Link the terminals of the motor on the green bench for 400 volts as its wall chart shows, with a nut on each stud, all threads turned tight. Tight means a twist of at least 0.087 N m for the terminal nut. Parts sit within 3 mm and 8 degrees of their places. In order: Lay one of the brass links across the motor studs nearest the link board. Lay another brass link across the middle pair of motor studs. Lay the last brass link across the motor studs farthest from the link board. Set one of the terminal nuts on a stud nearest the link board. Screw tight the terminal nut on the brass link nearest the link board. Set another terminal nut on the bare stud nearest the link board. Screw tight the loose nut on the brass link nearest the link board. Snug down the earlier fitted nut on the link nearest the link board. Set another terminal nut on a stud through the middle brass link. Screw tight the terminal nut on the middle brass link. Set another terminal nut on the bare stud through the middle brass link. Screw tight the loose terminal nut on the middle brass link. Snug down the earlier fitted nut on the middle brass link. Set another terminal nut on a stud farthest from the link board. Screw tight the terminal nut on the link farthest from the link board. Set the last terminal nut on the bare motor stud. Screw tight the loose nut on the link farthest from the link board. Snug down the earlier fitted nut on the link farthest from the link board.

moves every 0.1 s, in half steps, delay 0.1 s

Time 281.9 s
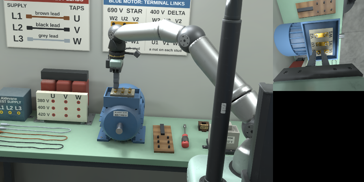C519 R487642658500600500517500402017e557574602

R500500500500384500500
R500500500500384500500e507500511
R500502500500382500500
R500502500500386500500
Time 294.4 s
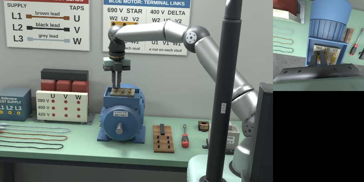C519 R487642658500600500598500521009e562575607

R500500500500508500500
R500500500500550500500
R500500500500594500500
R500500500500612500500
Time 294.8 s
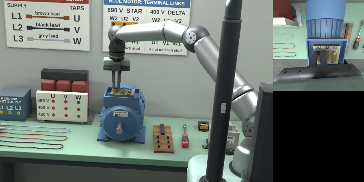C519 R487642658500600500599500483009e561575606

R500500500500616500500
R500500500500618500500
R500500500500616500500
R500500500498616499500e481498480
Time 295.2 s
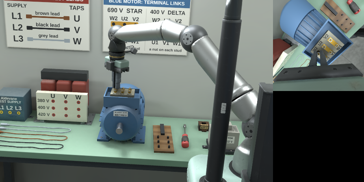C519 R487642658500600500538500408009e558574602

R500500500498616499500
R500500500500616500500
R500500500500616500500
R500500500500616500500
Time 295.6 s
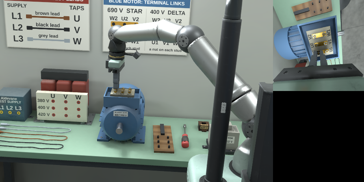C519 R487642658500600500462500408009e554573598

R500500500500618500500
R500500500500616500500
R500498500500616500500
R500498500500616500500
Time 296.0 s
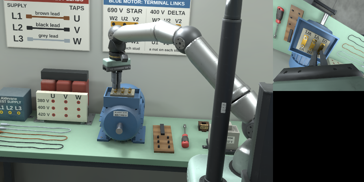C519 R487642658500600500401500483009e551574595

R500498500500616500500
R500498500500616500500
R500498500500618500500
R500498500500616500500e480510484
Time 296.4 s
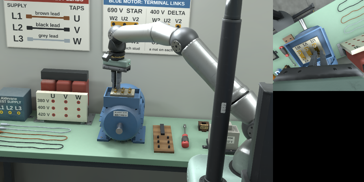C519 R487642658500600500419500558009e548575592

R500498500500616500500
R500498500500616500500
R500498500500614500500
R500498500500600500500
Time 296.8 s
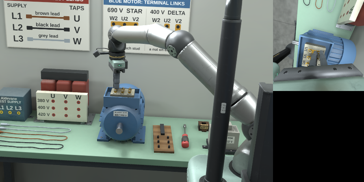C519 R487642658500600500494500600009e545577589

R500498500500578500510
R500498500500544500508
hold
hold
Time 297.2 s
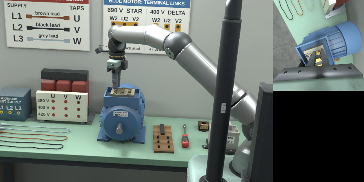C519 R487642658500600500531500595017e543577588

hold
hold
R500500500500450500500
R500498500500400500500
R502496501500386500500
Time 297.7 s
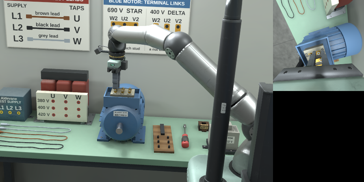C519 R487642658500600500504500600017e545577589

R500498500500384500500
R500500500500384500500e510494509
R499500502500384500500
R500500500500384500500
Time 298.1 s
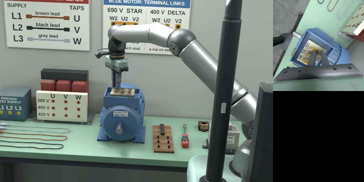C519 R487642658500600500425500566017e548575592

R502500501500384500500
R501500498500384500500
R498500499500384500500
R499500502500384500500
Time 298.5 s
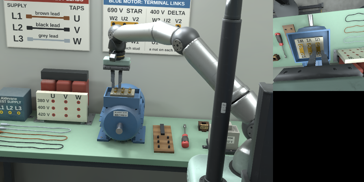C519 R487642658500600500402500483017e551574595

R500500500500384500500
R500500500500382500500
R500500500500382500500
R500500500500384500500
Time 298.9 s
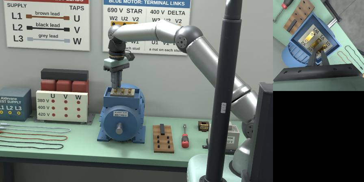C519 R487642658500600500463500407017e555573599

R500500500500384500500e509502511
R500500500500384500500
R500500500500384500500
R500500500500384500500
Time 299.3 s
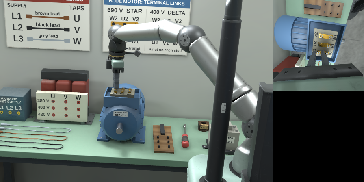C519 R487642658500600500539500408017e557574602

R500502500500384500500
R500502500500382500500
R500502500500386500500
R500502500500402500500
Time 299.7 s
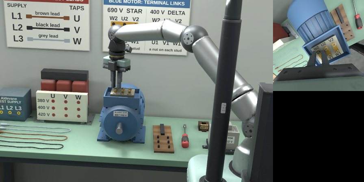C519 R487642658500600500596500473017e560575606

R500502500500422500483
R501500498500456500500
R500500500500486500500
hold
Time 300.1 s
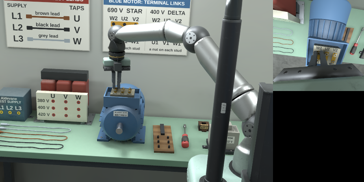C519 R487642658500600500598500521009e561575608

R500498500500508500500
R500500500500546500500
R500500500500588500500
R500500500500606500500
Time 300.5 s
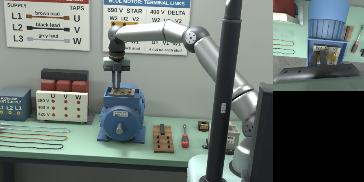C519 R487642658500600500599500486009e561575606

R500498500500608500500
R500498500500608500500
R500498500501608498500
R500498500501608498500e482498478
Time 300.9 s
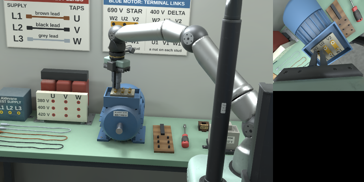C519 R487642658500600500565500424009e558574603

R500498500500608500500
R500498500500606500500
R500498500500606500500
R500498500500608500500
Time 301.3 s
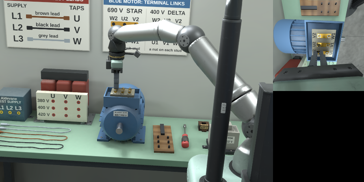C519 R487642658500600500477500403009e555574599

R500498500500608500500
R500498500500608500500
R500498500500608500500
R500498500500608500500
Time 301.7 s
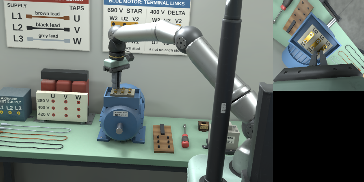C519 R487643658500600500413500452009e552574596

R500498500500608500500
R500498500500608500500
R500498500500604500500
R500498500500592500500e484506485
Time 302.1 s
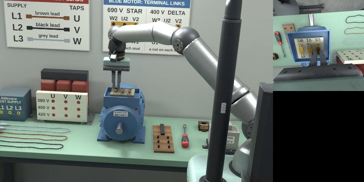C519 R487643658500600500405500531009e549574593

R500498500500578500500
R500498500501566498500
R500498500501556498500
R500498500500550500500
